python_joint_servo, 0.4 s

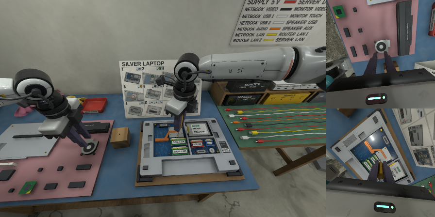R joints 101 22 -104 96 -80 80 -161, 449 -66 928, 0 0 -100, 79 -61 0, 17. L joints 100 68 -105 118 -89 84 -37, 394 307 913, 0 0 -100, 100 5 0, 26. Torso joints 361. Base. Head 0 45. Camera 151 0 1332, 71 0 -71, 0 -100 0
right.servo_j([1.769, 0.384, -1.817, 1.676, -1.401, 1.389, -2.806])
right.gripper.move(0.017)
left.servo_j([1.749, 1.179, -1.825, 2.054, -1.556, 1.459, -0.652])
left.gripper.move(0.026)
torso.move(0.361)
base.move(0.000, 0.000, 0.000)
head.move(-0.001, 0.785)

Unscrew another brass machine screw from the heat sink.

right.servo_j([1.776, 0.390, -1.811, 1.686, -1.399, 1.395, -2.809])
right.gripper.move(0.000)
left.servo_j([1.750, 1.180, -1.825, 2.055, -1.555, 1.460, -0.651])
